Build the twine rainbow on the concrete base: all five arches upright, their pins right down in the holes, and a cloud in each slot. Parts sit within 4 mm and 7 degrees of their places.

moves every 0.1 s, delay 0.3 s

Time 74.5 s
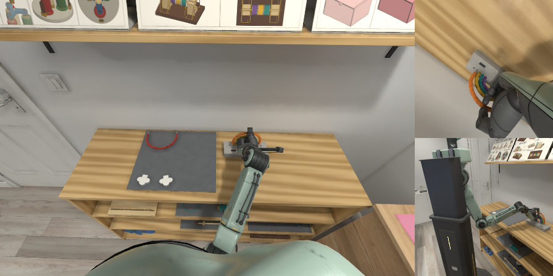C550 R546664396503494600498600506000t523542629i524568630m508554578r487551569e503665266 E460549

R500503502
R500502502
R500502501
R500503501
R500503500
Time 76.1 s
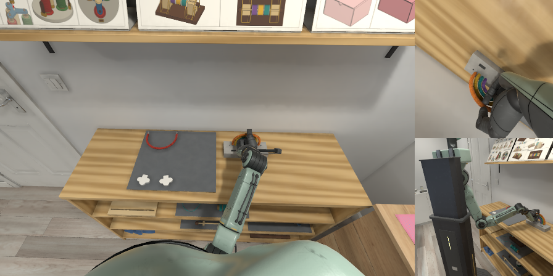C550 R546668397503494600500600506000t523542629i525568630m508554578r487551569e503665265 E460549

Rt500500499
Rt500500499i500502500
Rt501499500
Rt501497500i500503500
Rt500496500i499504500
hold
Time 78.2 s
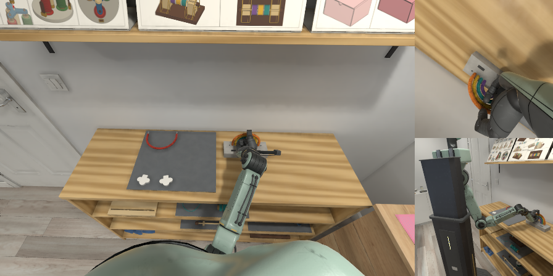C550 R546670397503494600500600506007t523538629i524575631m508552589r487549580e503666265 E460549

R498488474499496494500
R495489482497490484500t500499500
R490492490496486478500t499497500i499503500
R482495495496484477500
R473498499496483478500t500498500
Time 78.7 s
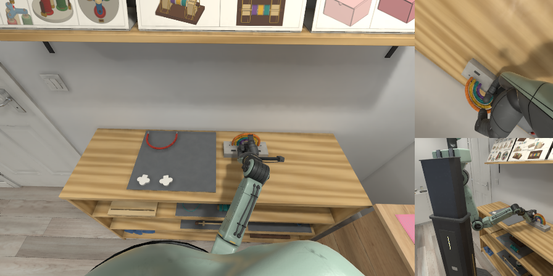C550 R545666387501495600503600505007t523538629i524575631m508552589r487549580e500668257 E460549

R468501502496482479500i500501500
R464503505497481480500
R461505507497481480500
R459506508497481480500
R458505508497481481500
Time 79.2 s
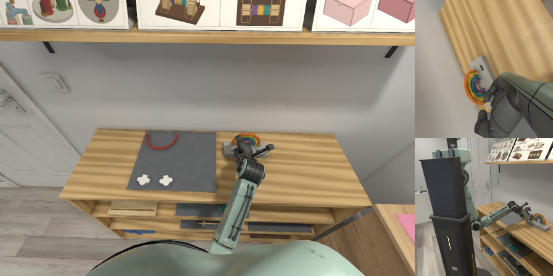C550 R532665384471509595543590505011t522535629i523578631m508552589r487549580e498668256 E460549

R459505509497480481500
R460506509497480481500
R460506510497480481500
R460505510498480481500
R460505509498480482500
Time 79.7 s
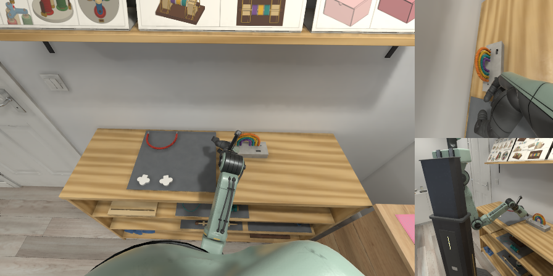C550 R509669388446530578569569521011t522535629i523578631m508552589r487549580e495668258 E460549

R460504509498480482500
R460504510498480481500
R460505510498479481500
R459505509498479481500
R458504508499480482500
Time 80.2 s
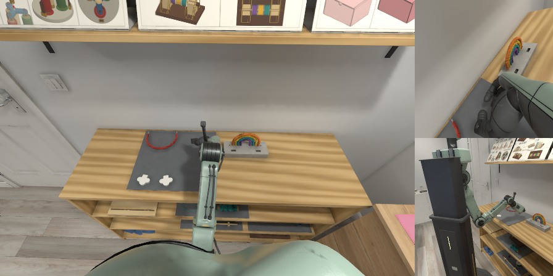C550 R486673392436556553577543547011t522535629i523578631m508552589r487549580e492666266 E460549

R458503507499480482500
R457504506498480481500
R458504506498480481500
R459505505499480481500
R463506503499480482500
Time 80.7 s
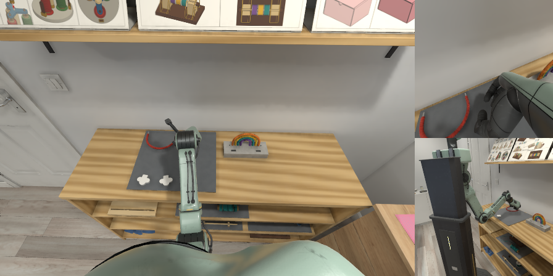C550 R463677396446580527564518575011t522535629i523578631m508552589r487549580e485662277 E460549

R466508501499480482500
R471510501498481481500
R476513501498481480500
R484512501498484484500
R493510500498489489500
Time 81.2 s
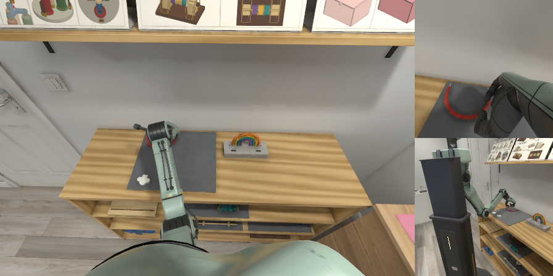C550 R443681397473596507534502594011t522535629i523578631m508552589r487549580e475657286 E460549

R498506500499493493500
R499504500500496496500
hold
hold
hold
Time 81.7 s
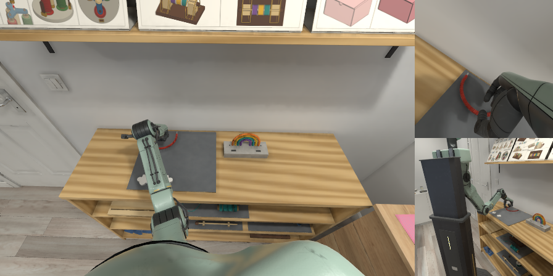C550 R436687397499600500509501600011t522535629i523578631m508552589r487549580e469654290 E460549

hold
hold
R501511499
R501521499
R501522499
R500518499
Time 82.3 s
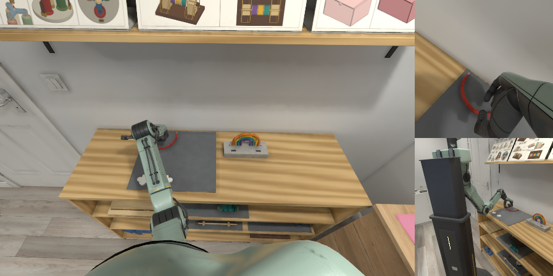C550 R436688397500600500508500600011t522535629i523578631m508552589r487549580e469654290 E460549

R500513499
R500508500
R500504500
hold
hold
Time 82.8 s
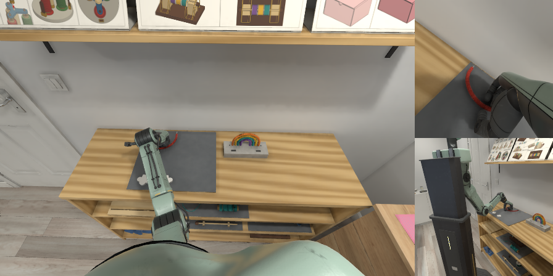C550 R436698397500600500508500600011t522535629i523578631m508552589r487549580e470655288 E460549

Rt500502500i500499501
Rt500505500i500496501
hold
Ri501495500
Ri501495500
Ri501495500
Rt500501500i500496501
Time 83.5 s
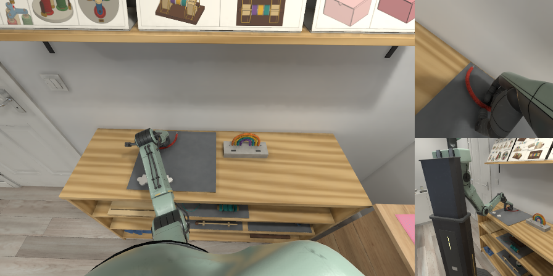C550 R436698397500600500508500600006t522539629i524575630m508552589r487549580e470655288 E460549

Rt500503500i500496501
Rt500504500i500501501
Rt500501498i500499499r500500499
Rt500503498i500497498m500500497r500500496
Rt500502498m500500496
Rt500503499m500500496r500500496
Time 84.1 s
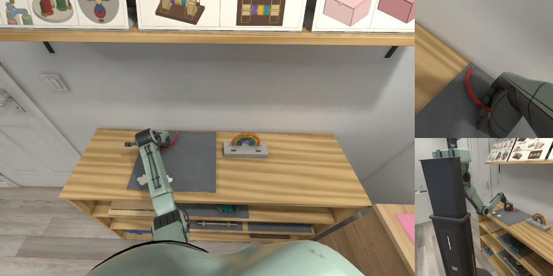C550 R436698397500600500508500600000t522541629i525568631m508552589r487549580e470655288 E460549

Rm500500496r500500497
Rm500500496r500500497
Rm500500496r500501497
hold
Rm500501497r500501497
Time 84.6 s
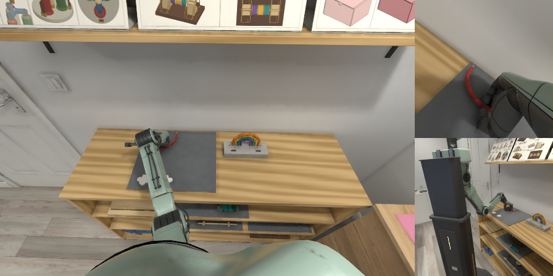C550 R436698397500600500508500600000t522541628i525568630m508552584r487549574e470655288 E460549

R500499500
R500496500
R500491500
R500485500
R500479500
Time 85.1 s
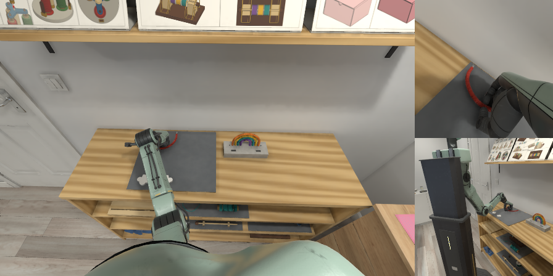C550 R436698397500600500508500600000t522541628i525568630m508553579r487550570e470655288 E460549

R501474499500501502500
R507467493502506509500t501503499i501496498r500501500
R516462486505513516500
R524467484505517519500
R531476487504518520500
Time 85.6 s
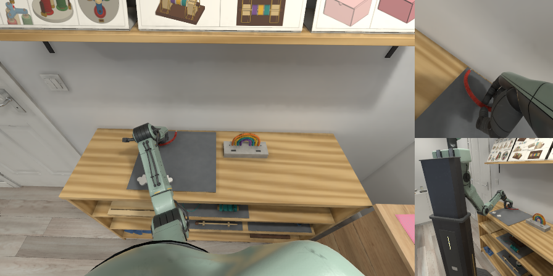C550 R437689397499600500508500600000t522542628i524568630m508554578r487550569e470654289 E460549

R534484491503520519500
R536488493502521518500
R537490495502521518500
R538491496501521518500
R539490497501520518500
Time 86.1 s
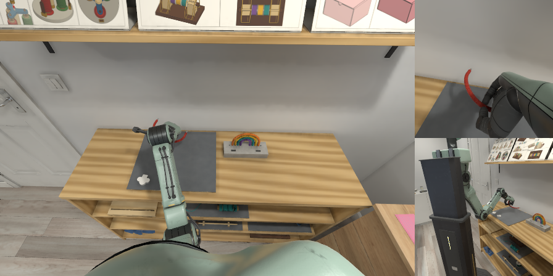C550 R449673391467593515539499592000t522542628i525568630m508554578r487551569e479661279 E460549

R539490498501520517500
R539490499500521517500
R538488500500521518500
R538487500500521518500
R539487501499521517500
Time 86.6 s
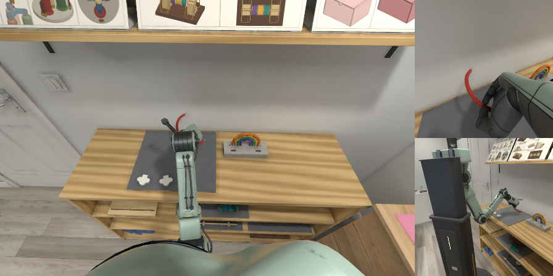C550 R469666389447577535569516570000t522542628i525568630m508554578r487551569e487664272 E460549

R540487502499520518500
R541486502500520518500
R541487501500520518500
R541488500501520518500
R541490499501519519500
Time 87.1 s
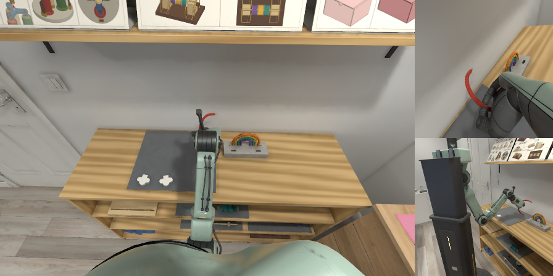C550 R491658390441557558581544539000t523542628i525568630m508554578r487551569e493664272 E460549

R541491498502519519500
R541493497504519518500
R540495496505519519500
R538498495505518519500
R535499494506518519500
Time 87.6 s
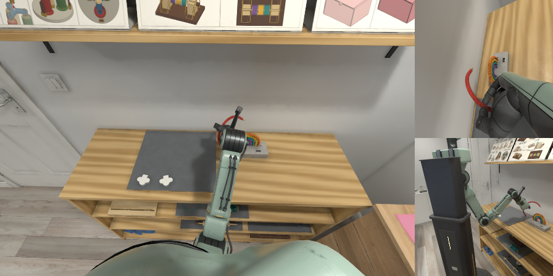C550 R515651391450535579568572511000t523542628i525568630m508554578r487551569e500663273 E460549

R531500493506518520500
R527501493506517521500
R522501495507516521500
R518502496507515521500
R510503497505514522500
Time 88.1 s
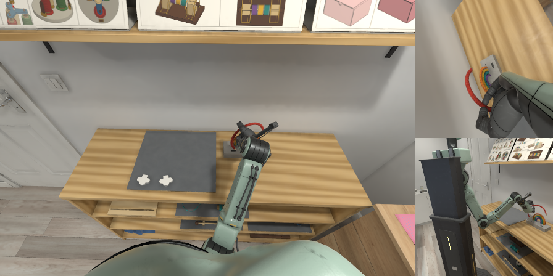C550 R536649389473510596538592501000t523542628i525568630m508554578r487551569e504664269 E460549

R504504500504512522500
R501509509503507515500
R500516517
R500515516
R500510510
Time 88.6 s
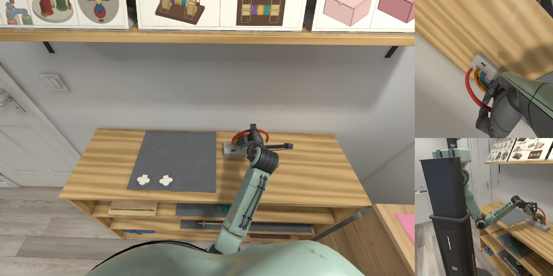C550 R545649387500494600497600506000t523542628i525568630m508554578r487551569e504666264 E460549

R500505504
R500502501
hold
R500500501
hold
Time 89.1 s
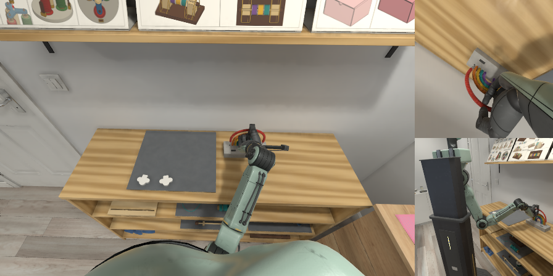C550 R546656394502493600493599508000t523542628i525568630m508554578r487551569e505665266 E460549

hold
hold
R500505503496501501500
R500510506494501501500
R500510506496500500500
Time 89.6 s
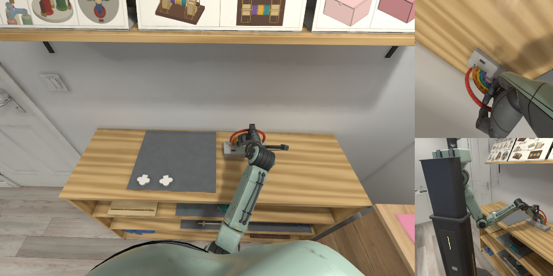C550 R546656394502493600493599507000t523542628i525568630m508554578r487551569e505665266 E460549

R500507503
R500503501
hold
hold
hold
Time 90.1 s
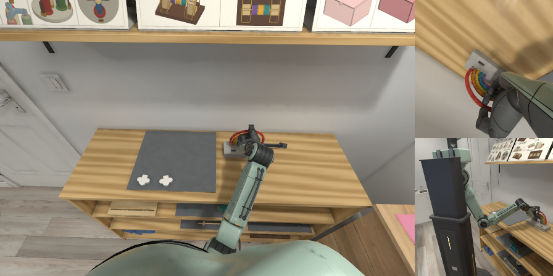C550 R546660396503498600492600502000t523542628i525568630m508554578r487551569e506664269 E460549

hold
R499501500
R499503501
R500504502
R500503503
R500502502
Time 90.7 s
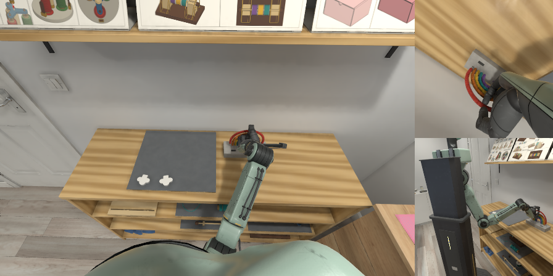C550 R546660396503498600492600502000t523542628i525568630m508554578r487551569e505664269 E460549

R500502501
R500503500
R500503500
hold
hold
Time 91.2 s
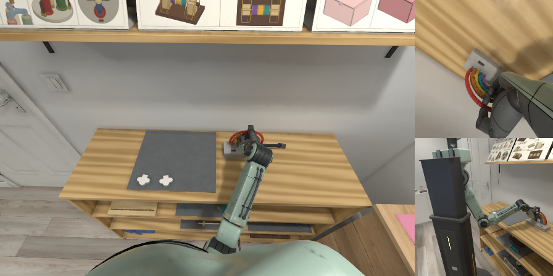C550 R546662398503499600492600502000t523542628i525568630m508554578r487551569e505664269 E460549

R500500500
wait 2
R500503499
R500507498
R500507498
R500505499t500502500
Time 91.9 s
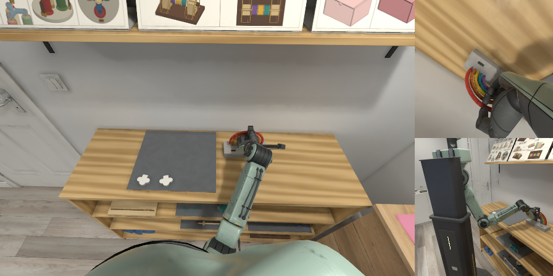C550 R546663398503498600492600502000t523542628i525568630m508554578r487551569e505664269 E460549

R500503500t500501500i500499500
Rt500500499i500501500
Rt500500499
Rt500500499i500502500
Rt501499500
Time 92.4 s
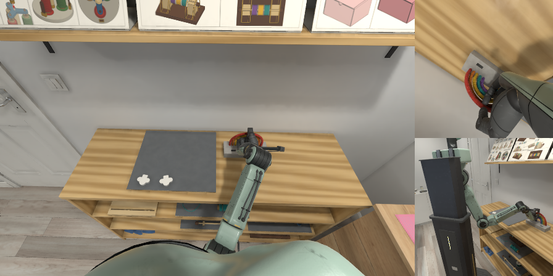C550 R546666397503498600492600502001t522541629i525568630m508554578r487551569e505664268 E460549

Rt501497500i500503500
Rt500497500i499503500
Ri500503500m500500501
Rt499500500i499503500m500499505r500498505
Rt500501500m500500507r500498507
Rm500500507r500499507
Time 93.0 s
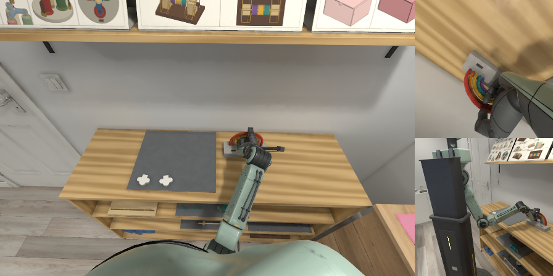C550 R546666397503499600492600502007t523537629i524572630m508554578r487551569e505664268 E460549

Rm499500505r500499505
Rm499499504
Rm500500502
R500500499r500500501
R500500494m500500501
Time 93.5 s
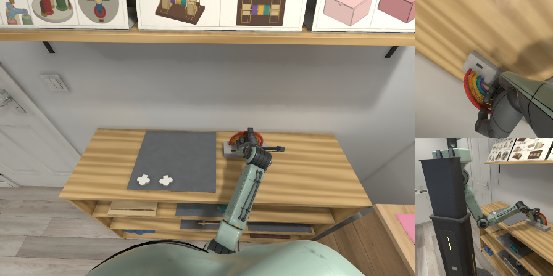C550 R546666397503499600492600502007t522537629i524575630m508553588r487548578e505664268 E460549

R499499486
R499494477
R499490473
R500492482
hold
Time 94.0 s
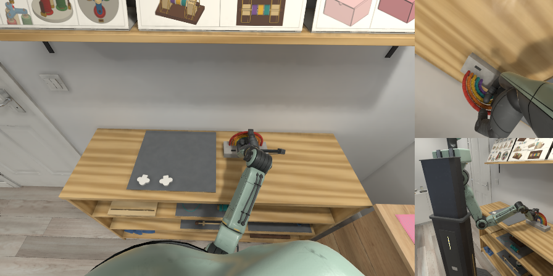C550 R545666393503499600492600501007t522538629i524575630m508552589r487548580e504665265 E460549

hold
R500500501
Ri500500501
Rt500497505i499505507
Rt500484516i497520517
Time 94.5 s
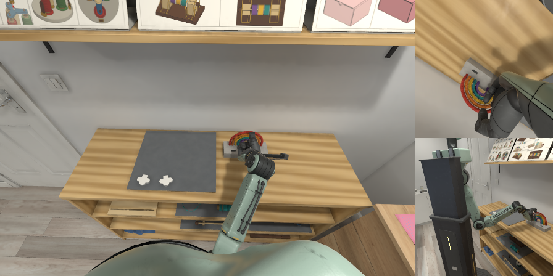C550 R545663387503499600492600502007t522538629i524575630m508552590r487548580e502667261 E460549

Rt501464519i496538517
Rt498459512i498537509
Rt498469503i499526500
Rt497485499i500511498
Rt498495499
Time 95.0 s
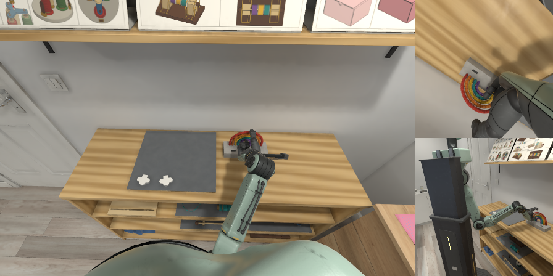C550 R545663387503499600492600502050t523510648i520607650m508552590r487548580e502667261 E460549

hold
R499500499500499499500
R495500497501496495500
R491501494502492490500t500503501i500498501
R485501491503487483500t500506501i500495501
R480500489504482478500t500509501i500492501
